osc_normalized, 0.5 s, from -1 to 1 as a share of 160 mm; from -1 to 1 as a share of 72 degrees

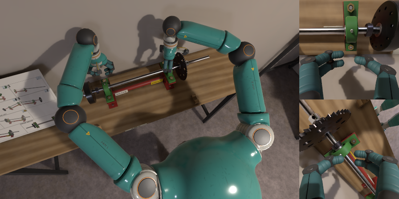R 539 -68 155, -10 -3 -99, -84 54 7, 22, tips 0 -20 130, 12 19 131, -12 19 130. L 622 254 146, 0 -1 -100, 8 100 -1, 22, tips 0 20 129, 12 -19 131, -12 -18 130. Base. Camera 111 209 841, 39 -16 -91, -36 -93 1

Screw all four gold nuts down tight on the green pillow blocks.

[-0.163, 0.012, -0.020, -0.063, 0.069, -0.474, 0.65, 0.000, 0.000, 0.000, 0.000, 0.000, 0.000, 0.000, 0.000, 0.000, 0.000, 0.000, 0.000, 0.000, 0.000, 0.000, 0.65, 0.000, 0.000, 0.000, 0.000, 0.000, 0.000, 0.000, 0.000, 0.000, 0.000, 0.000, 0.000]
